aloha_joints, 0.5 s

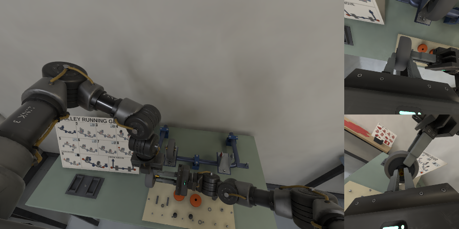R joints 38 20 -97 82 8 28 -5, 381 104 163, 1 100 0, 71 0 71, 14. L joints 84 19 -112 121 -72 -16 10, 382 139 197, -1 0 -100, -1 -100 0, 30. Torso joints 926. Base. Camera 130 13 816, 68 10 -73, 15 -99 0
[1.473, 0.323, -1.955, 2.105, -1.252, -0.284, 0.177, 0.27, 0.671, 0.349, -1.702, 1.430, 0.142, 0.483, -0.091, 0.13, 0.926, 0.000, 0.000, 0.000]

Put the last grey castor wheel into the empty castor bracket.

[1.474, 0.321, -1.955, 2.106, -1.254, -0.283, 0.181, 0.00, 0.674, 0.373, -1.703, 1.444, 0.139, 0.493, -0.093, 0.18, 0.927, 0.000, 0.000, 0.000]
